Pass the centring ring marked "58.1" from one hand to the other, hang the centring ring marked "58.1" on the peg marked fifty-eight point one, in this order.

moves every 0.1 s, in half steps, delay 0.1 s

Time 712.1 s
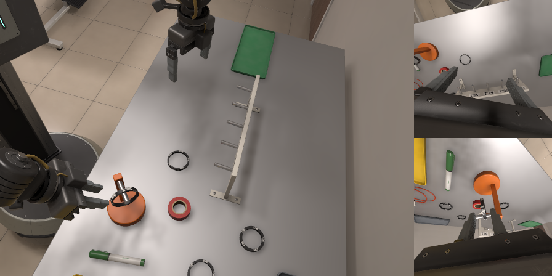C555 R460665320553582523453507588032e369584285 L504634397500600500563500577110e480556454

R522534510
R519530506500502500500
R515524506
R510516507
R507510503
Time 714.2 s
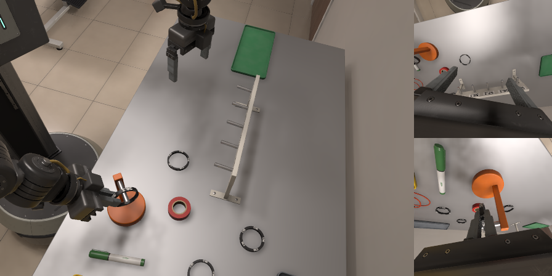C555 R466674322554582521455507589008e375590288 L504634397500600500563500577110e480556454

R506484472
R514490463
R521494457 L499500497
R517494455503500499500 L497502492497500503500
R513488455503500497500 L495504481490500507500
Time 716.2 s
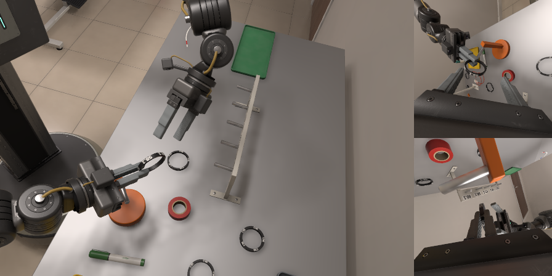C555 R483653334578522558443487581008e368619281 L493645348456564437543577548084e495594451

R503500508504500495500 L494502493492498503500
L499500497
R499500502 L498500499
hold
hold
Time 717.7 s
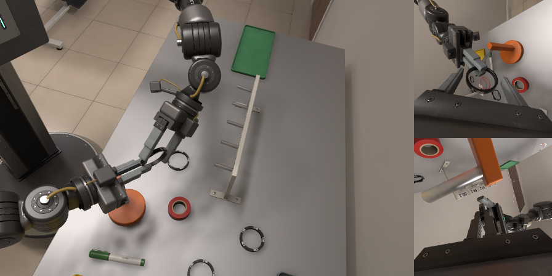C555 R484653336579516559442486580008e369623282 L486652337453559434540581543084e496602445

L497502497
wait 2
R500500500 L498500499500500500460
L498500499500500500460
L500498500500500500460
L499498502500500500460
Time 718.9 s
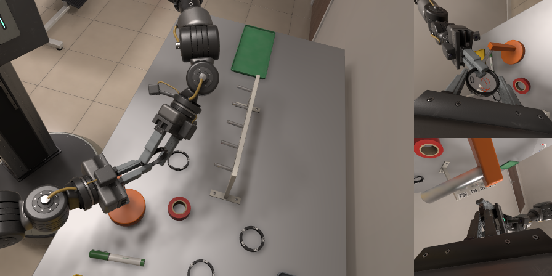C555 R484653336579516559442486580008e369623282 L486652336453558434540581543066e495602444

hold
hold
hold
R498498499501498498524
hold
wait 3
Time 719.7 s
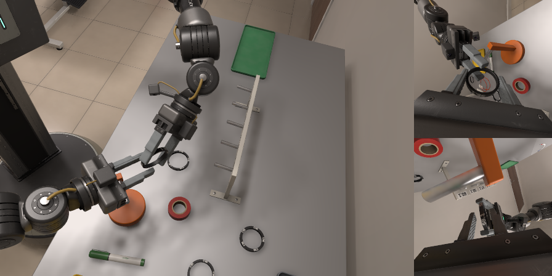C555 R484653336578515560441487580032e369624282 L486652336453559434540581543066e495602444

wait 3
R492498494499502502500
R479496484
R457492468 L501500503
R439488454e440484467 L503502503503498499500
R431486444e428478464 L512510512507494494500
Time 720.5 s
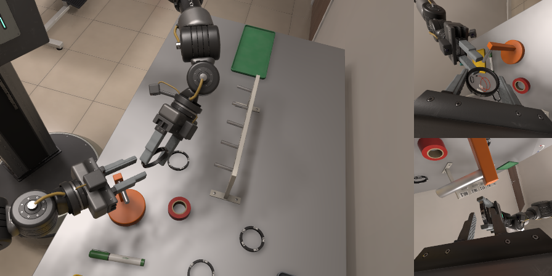C555 R478652332579516559442486581032e365623279 L486653336453559434540581543066e495602444

R430488441500500500500e425482467 L522516520511490490500
R443492451e439486475 L535526535518484484500
R460494467 L541532542521480481500
R478494481 L543536547525480478500
R489498491 L542538549525480478500
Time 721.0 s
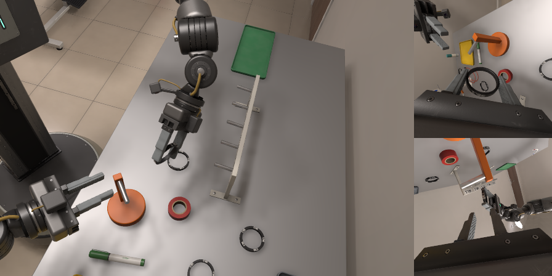C555 R464650320579516559443486581032e349619272 L493658344469572438543569558066e496598447

R495498496 L541536551527480479500
L541536551527480479500
L543534552529480480500e493470495
L545532552529480480500
L548526549529482480500
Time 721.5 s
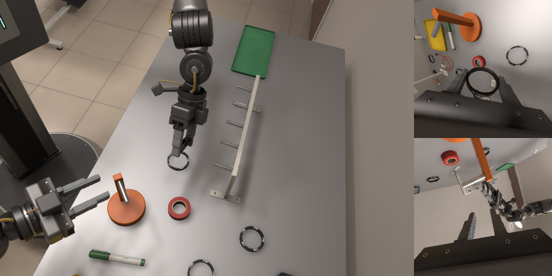C555 R463650319579516559442486581032e347618271 L504667356493588453541546579066e495593449

L549524548529482480500
L551522542529482480500
L551520538530482481500
L548516530529482480500e488502447
R500500500 L541512520528484482500
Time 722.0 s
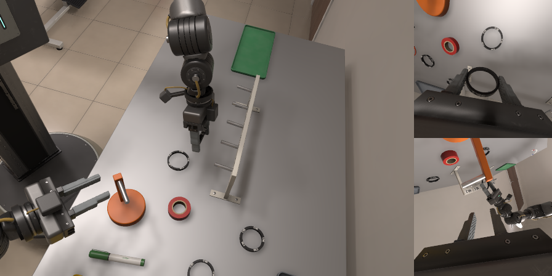C555 R463650319579516559442486581032e347618271 L517673367514596476533518593066e493589442

L529510513522486484500
L519508506516490488500
L510506502510494493500
L506502501505498498500
L502500501
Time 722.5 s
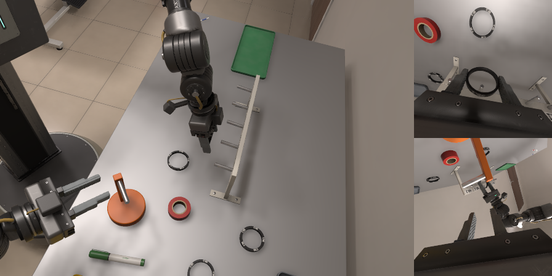C555 R463650319579516559442486581032e347618271 L523675370526596493526500597066e489589431

hold
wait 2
L510504498
R500500500 L523508497499500497500
L537514494
L545516491e499530482
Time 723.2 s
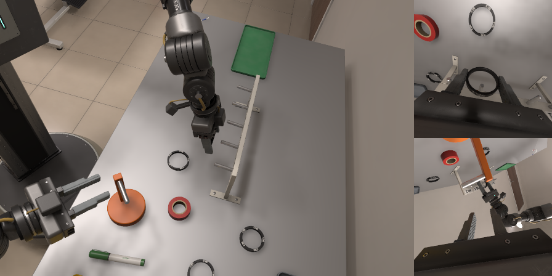C555 R463650319579516559442486581032e347618271 L525676369526596493526500597066e489590429

L546520490e497536477
L539522491
L525520493
L515520496
L507518499
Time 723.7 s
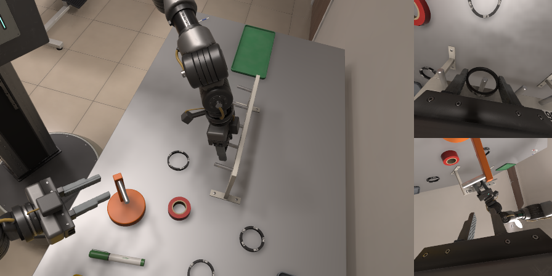C555 R463650319579516559442486581032e347618271 L535681367526596493526500597066e488597424

L503516499
L500510500
hold
hold
L500500500500500500518
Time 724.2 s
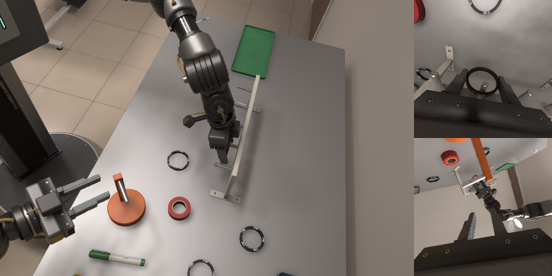C555 R463650319579516559442486581032e347618271 L536684367527596493526500597066e488600423

hold
hold
hold
hold
hold
L497494501
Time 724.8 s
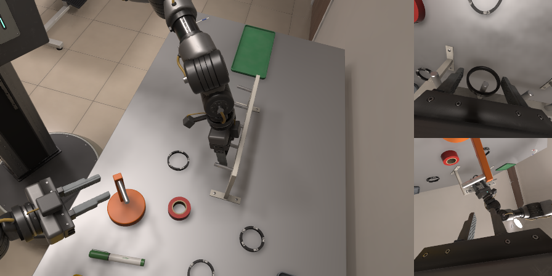C555 R463650319579516559442486581032e347618271 L536684367527596493526500597084e488600423

L495484502
L490466502
L485446504
L480424506
L474410508
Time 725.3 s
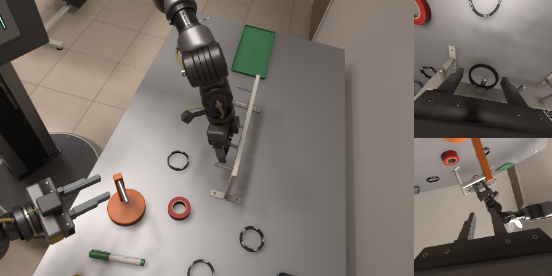C555 R463650319579516559442486581032e347618271 L534678367527596493526500597084e488596425

L473406508e491434516
L475410507
L480426506
L485450504
L492474503
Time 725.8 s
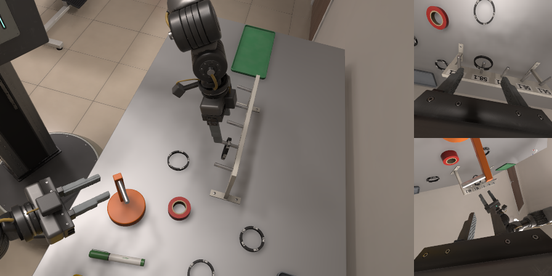C555 R463650319579516559442486581032e347618271 L528657369527596493526500597084e487581430

L497490501
hold
L500500500
hold
hold
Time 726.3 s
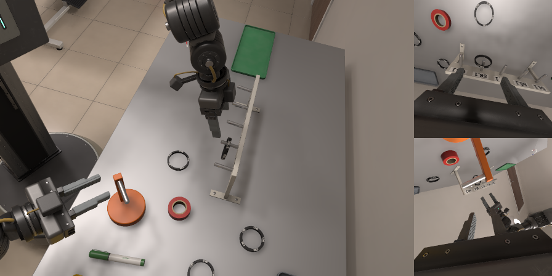C555 R463650319579516559442486581032e347618271 L527653369527596493526500597084e486579430

hold
hold
hold
hold
hold
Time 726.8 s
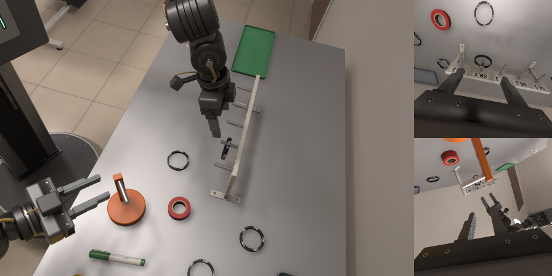C555 R463650319579516559442486581032e347618271 L527653369527596493526500597084e486579430

done
